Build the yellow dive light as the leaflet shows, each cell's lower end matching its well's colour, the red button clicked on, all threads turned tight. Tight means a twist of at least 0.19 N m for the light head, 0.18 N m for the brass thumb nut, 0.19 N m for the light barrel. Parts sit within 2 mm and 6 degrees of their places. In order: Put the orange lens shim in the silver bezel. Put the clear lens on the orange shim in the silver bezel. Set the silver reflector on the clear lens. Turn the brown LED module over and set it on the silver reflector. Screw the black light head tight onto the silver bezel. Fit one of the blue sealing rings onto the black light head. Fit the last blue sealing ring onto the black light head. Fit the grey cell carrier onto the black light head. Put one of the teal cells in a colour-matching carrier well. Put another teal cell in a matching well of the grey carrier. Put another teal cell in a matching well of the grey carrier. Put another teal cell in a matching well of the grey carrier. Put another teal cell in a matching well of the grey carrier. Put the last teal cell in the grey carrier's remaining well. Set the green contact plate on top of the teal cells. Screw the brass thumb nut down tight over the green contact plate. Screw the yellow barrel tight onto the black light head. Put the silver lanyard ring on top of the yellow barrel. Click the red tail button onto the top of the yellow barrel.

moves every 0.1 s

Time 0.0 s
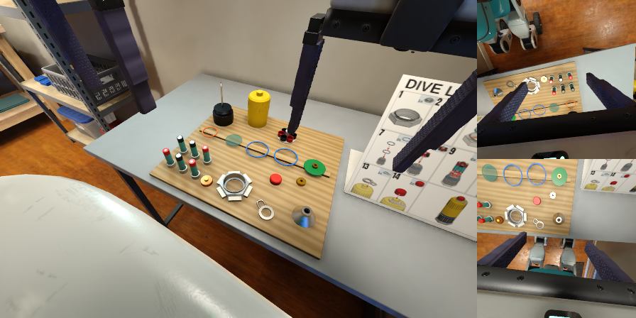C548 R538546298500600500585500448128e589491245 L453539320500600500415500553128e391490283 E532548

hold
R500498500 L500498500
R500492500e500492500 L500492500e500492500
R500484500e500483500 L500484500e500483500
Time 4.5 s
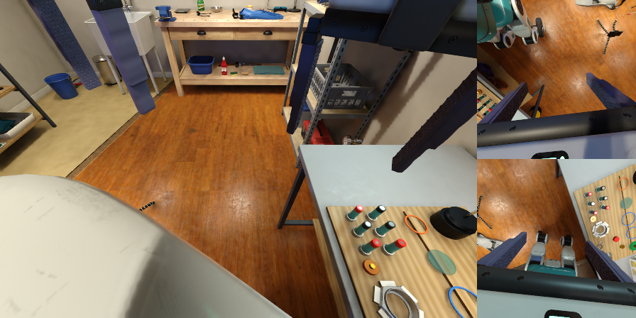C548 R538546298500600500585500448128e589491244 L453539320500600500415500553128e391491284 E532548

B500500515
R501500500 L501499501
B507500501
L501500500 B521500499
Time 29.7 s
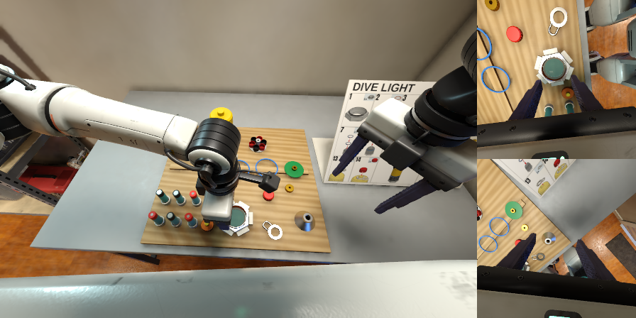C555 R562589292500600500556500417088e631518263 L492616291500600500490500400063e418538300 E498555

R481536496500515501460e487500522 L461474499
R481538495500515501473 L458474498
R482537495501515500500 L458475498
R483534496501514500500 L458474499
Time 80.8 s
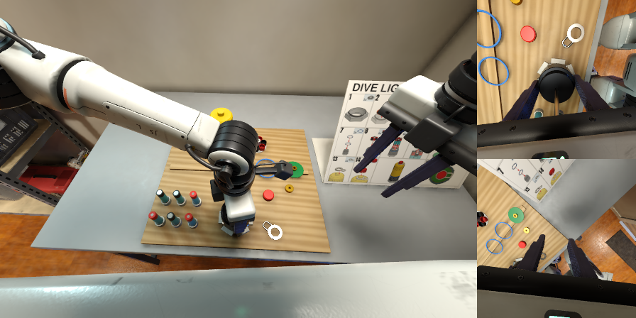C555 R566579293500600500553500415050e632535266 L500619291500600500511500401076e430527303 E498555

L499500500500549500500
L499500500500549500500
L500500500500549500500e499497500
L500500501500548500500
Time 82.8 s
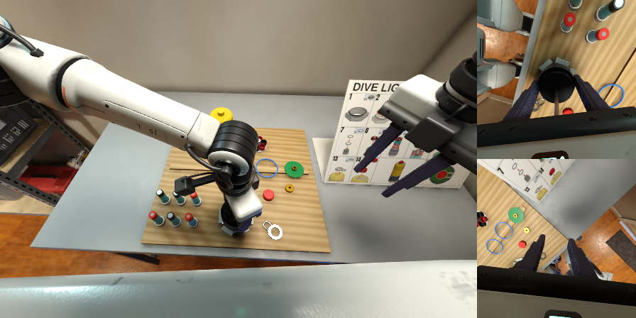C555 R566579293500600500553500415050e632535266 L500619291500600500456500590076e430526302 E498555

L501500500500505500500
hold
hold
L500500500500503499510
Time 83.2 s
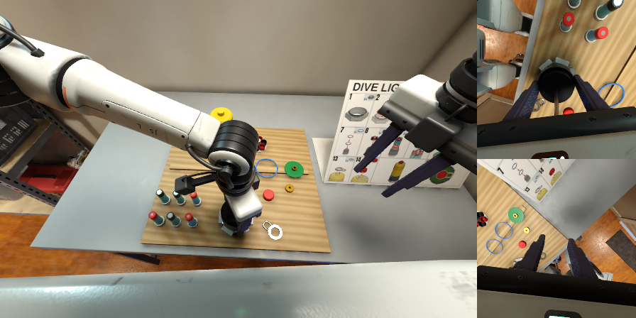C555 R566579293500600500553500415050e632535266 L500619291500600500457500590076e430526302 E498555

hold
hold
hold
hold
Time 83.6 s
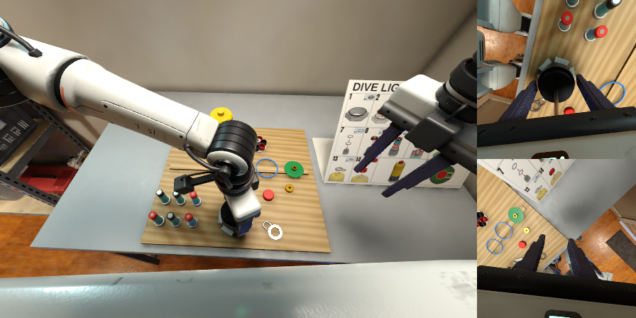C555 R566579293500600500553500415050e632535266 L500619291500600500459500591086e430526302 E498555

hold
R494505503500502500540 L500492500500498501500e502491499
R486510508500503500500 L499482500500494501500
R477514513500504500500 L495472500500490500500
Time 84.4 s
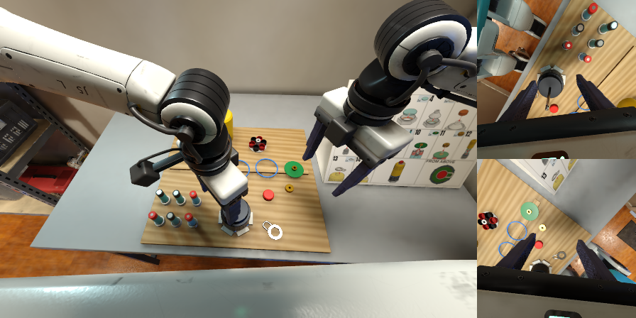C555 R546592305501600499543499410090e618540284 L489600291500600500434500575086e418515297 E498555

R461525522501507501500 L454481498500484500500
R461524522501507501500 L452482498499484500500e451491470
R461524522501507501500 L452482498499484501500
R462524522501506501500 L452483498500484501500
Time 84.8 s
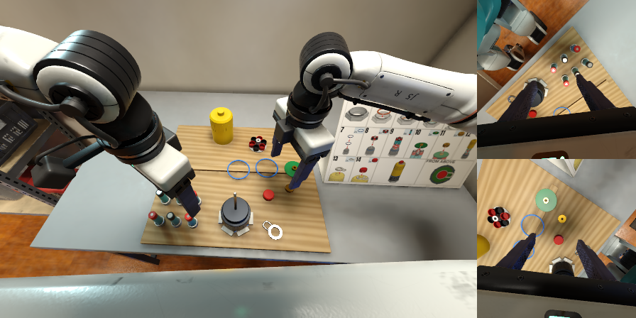C555 R529603314500600499532499405090e603546296 L467591290501600500418501557086e396511284 E498555

R462525522501506500500 L452483499500484501500
R461525522501507500500 L451482499499483501500
R462524522501507501500 L451482498499484501500
R465523521501506501500 L455484498500485501500e471509456
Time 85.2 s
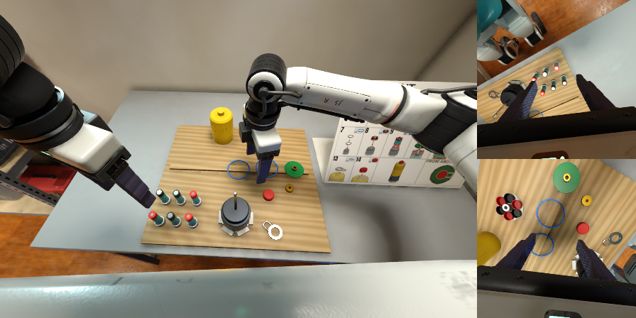C555 R514612322501600499524499403090e586551303 L449584289501600500407501537086e377515264 E498555

R468520519501506501500 L460486499500486501500e478509461
R475516515501505501500 L468489499499489501500
R483511511501503501500 L477492500499493501500
R492505506 L488496501
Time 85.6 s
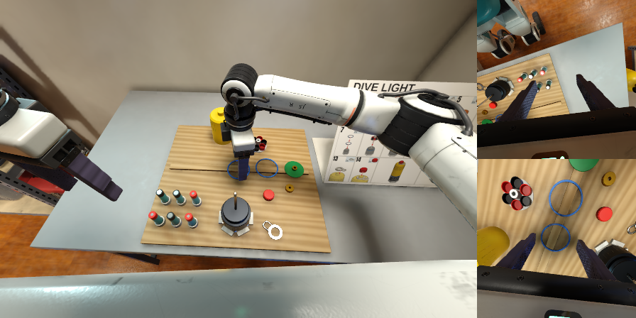C555 R502620329500600499517499401090e574554305 L434579288501600500402501520086e370519250 E498555

L497499500500499501500
hold
hold
R500505500
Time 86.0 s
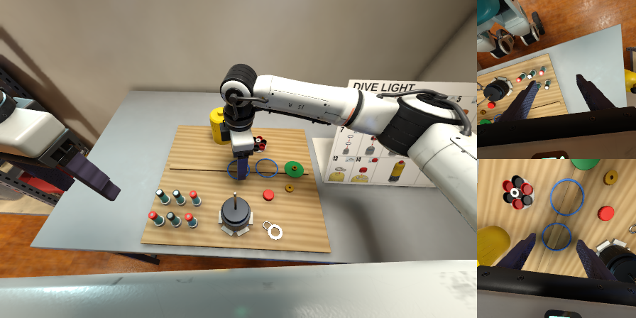C555 R502620329500600500517500401090e573554305 L434579288500600500402500520086e369519249 E498555

R500510500
R500514500
R500514500
R500511500
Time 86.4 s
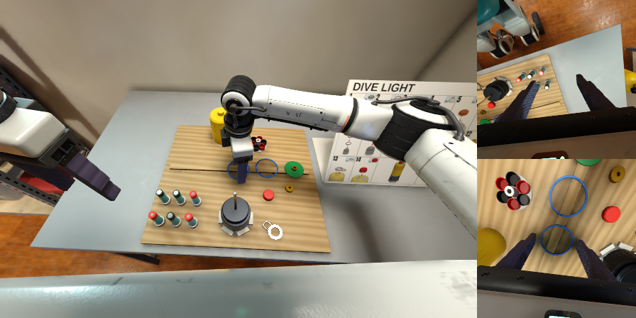C555 R502626329500600500517500401090e573557304 L434579288500600500402500520086e369519250 E498555

R500507500
hold
hold
R500500500500500500472
hold
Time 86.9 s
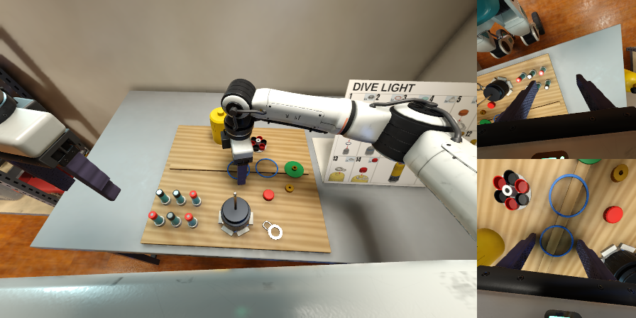C555 R502627329500600500517500401090e573558304 L434579288500600500402500520086e369519250 E498555

hold
hold
hold
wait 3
R500491500
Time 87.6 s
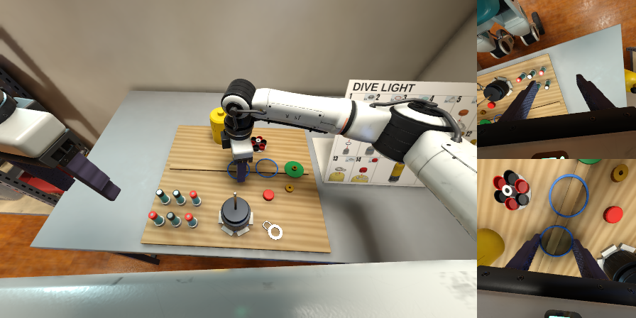C555 R502627329500600500517500401071e573558304 L434579288500600500402500520086e369519250 E498555

R500480500
R500469500
R500460500
R500454500
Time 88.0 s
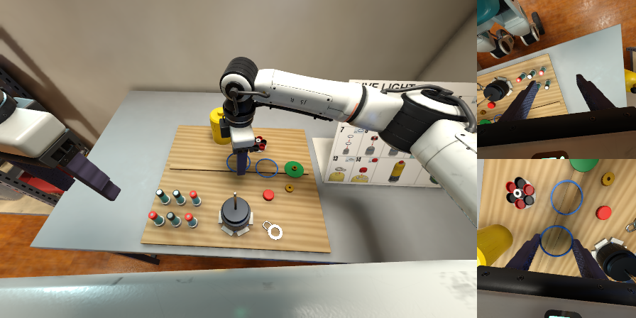C555 R502614329500600500517500401071e573551306 L434579288500600500402500520086e369519250 E498555

R500451499
R499453494
R499457488e500470503
R499465477e504464502
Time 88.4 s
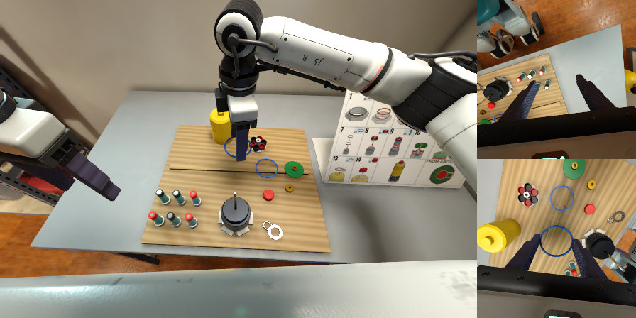C555 R502593327500600500517501401071e573540307 L434579288500600500402500520086e369519250 E498555

R499473467e504469500
R498479459e503480499
R498483454e503479498
R498486452e499479498
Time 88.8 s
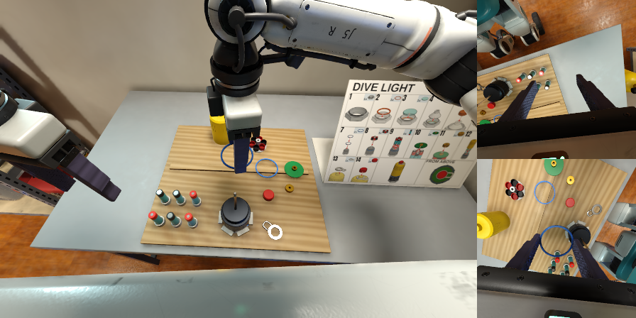C555 R501583309500600501517501401071e575528307 L434579288500600500402500520086e369519250 E498555

R498489454e496485499
R498502462e495495500
R498515473e495504501
R498530484e496515502
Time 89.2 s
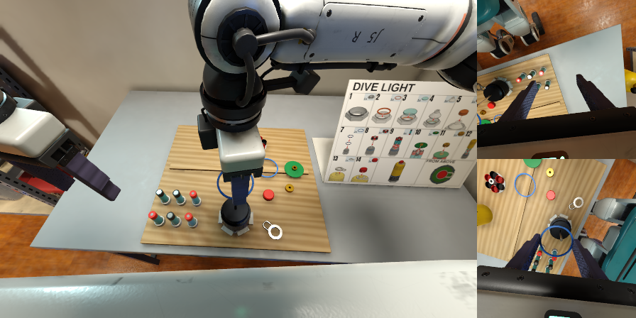C555 R501583293500600501517501401071e574524307 L434579288500600500402500520086e369519250 E498555

R499541492e498522502
R500544497e502526502
R500542500
R500534500
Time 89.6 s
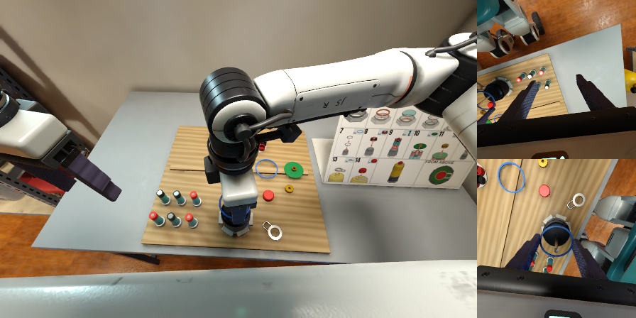C555 R500603291500600500517500401071e573536308 L434580288500600500402500520086e369519250 E498555

R500523500
R500511500
hold
hold
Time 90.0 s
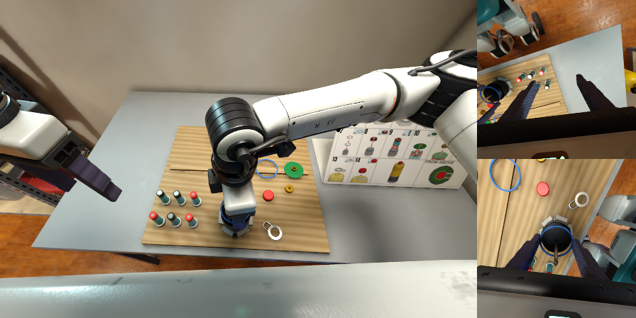C555 R500609291500600500517500401071e574540307 L434580288500600500402500520086e369519250 E498555

hold
R500501501
R500503501
R500506500
R499508500
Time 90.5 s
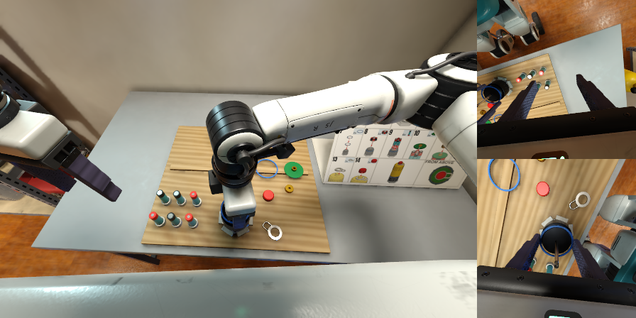C555 R500611291500600500517500401071e574540307 L434580288500600500402500520086e369519250 E498555

R499509500
R500509500
R500511500
R500507500
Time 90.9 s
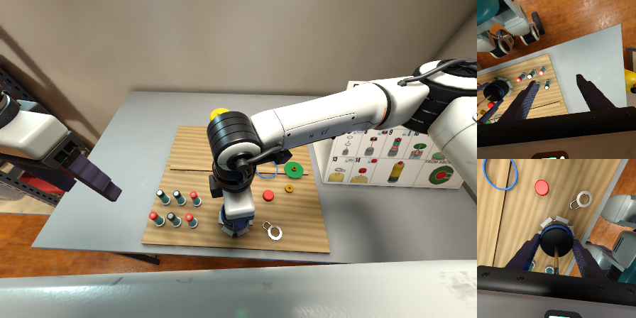C555 R500615291500600500517500401071e573542307 L434580288500600500402500520086e369519250 E498555

hold
R500501500
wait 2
R500501500500500499513
hold
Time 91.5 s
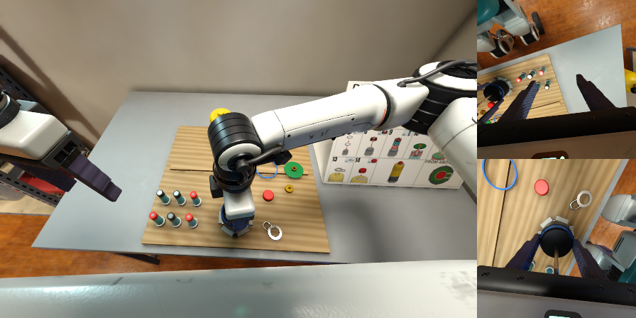C555 R500615291500600500517500401071e573543307 L434580288500600500402500520086e369519250 E498555

hold
hold
hold
hold
hold
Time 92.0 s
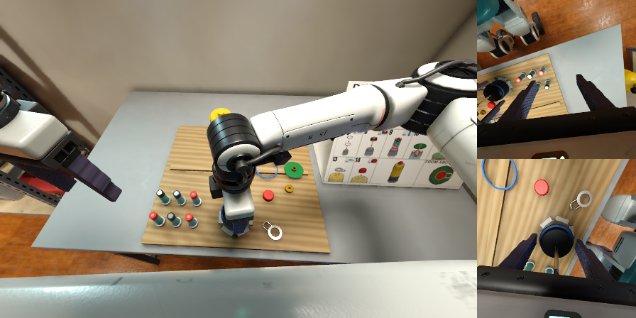C555 R500616291500600500517500401084e573543307 L434580288500600500402500520086e369519250 E498555

hold
R500492500500499500500
R500483501500497500500
R502477503500496500500
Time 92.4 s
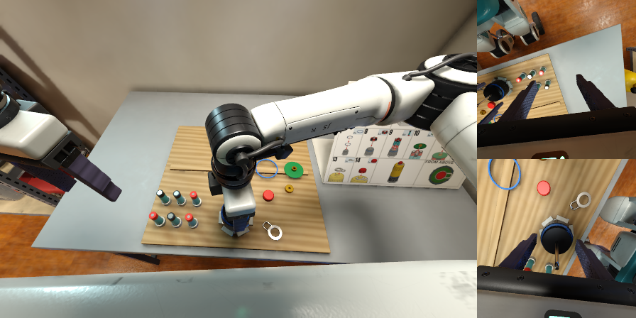C555 R500611291500600500520500402084e573541307 L434580288500600500402500520086e369519250 E498555

R505476507500494500506
R509482515500493500500
R514491523500493500500
R519502530500492500500
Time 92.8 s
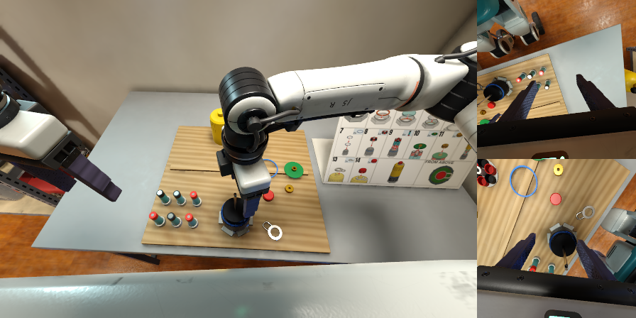C555 R505604299500600500530500405090e579536307 L434580288500600500402500520086e369519250 E498555

R522511535500492500500
R523516538500492500500
R524516539500492500500
R524516539500492500500
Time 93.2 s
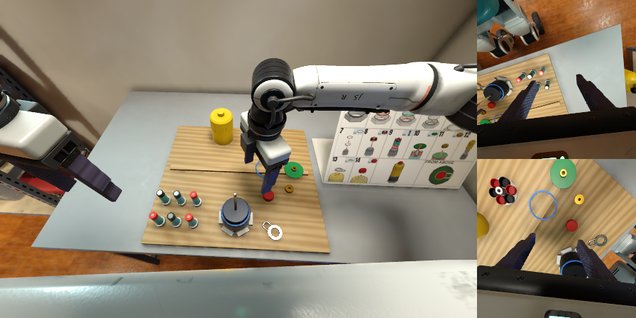C555 R516611316500600499542499409090e589539304 L434580288500600500402500520086e369519250 E498555

R523517537501492499500
R520517532501493499500
R516517527501494500500
R511515518501495500500
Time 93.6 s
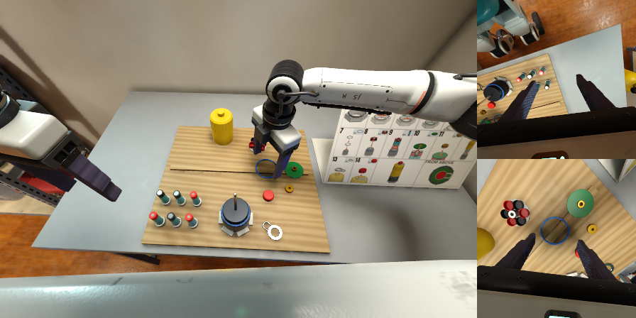C555 R524619329500600499551500414090e593542302 L434580288500600500402500520086e369519250 E498555

R507512510501497500500
R503507505
hold
R500500500500500500500
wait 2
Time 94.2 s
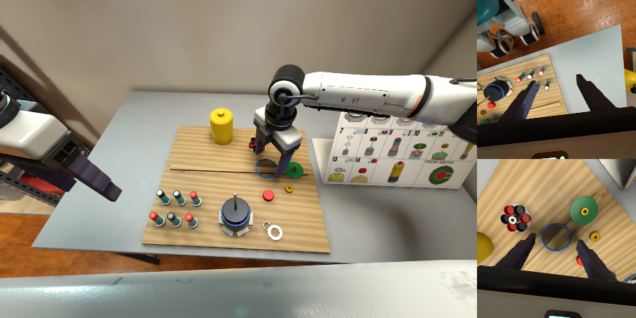C555 R525621331500600500553500415090e593544301 L434580288500600500402500520086e369519250 E498555

R499504500
R499510499
R499513499
R499513500
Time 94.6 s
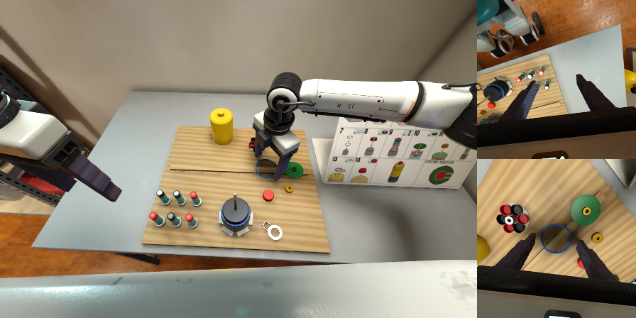C555 R525625331500600500553500415090e593545301 L434580288500600500402500520086e369519250 E498555

R499511500
R500507500
R500503500
hold
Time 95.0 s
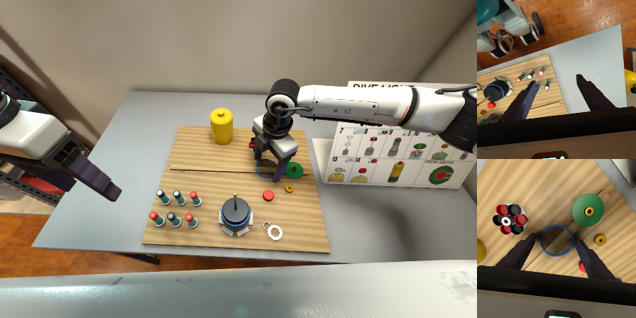C555 R525628331500600500553500415090e592547301 L434580288500600500402500520086e369519250 E498555

hold
R500500500500500500471
hold
hold
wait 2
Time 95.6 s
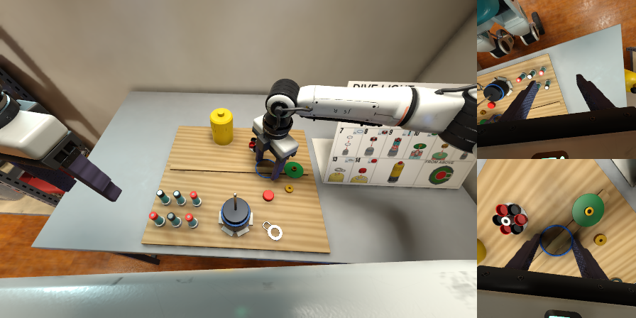C555 R525628331500600500553500415072e592547301 L434580288500600500402500520086e369519250 E498555

hold
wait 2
R500492500
R500482500500501500500
R500471500500502500500
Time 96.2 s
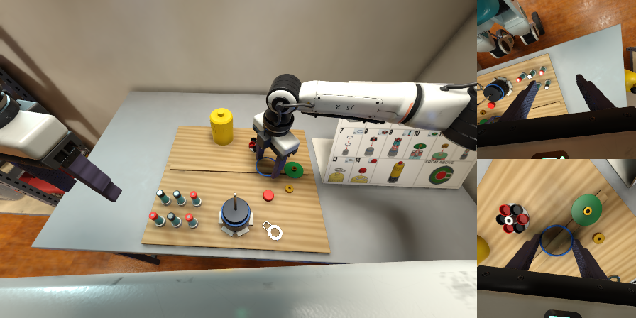C555 R525624331500600500552500415071e593545301 L434580288500600500402500520086e369519250 E498555

R500464499500503500500
R500458499500504500500
R499455498499505500500
R495458492499505499500
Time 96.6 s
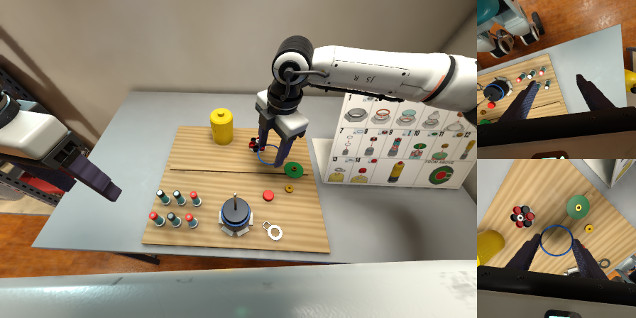C555 R524606330499600500547500412071e594537302 L434580288500600500402500520086e369519250 E498555

R491464485500504499500
R485470477500504500500e494483502
R481476469499504500500e490483503
R478480465499504500500
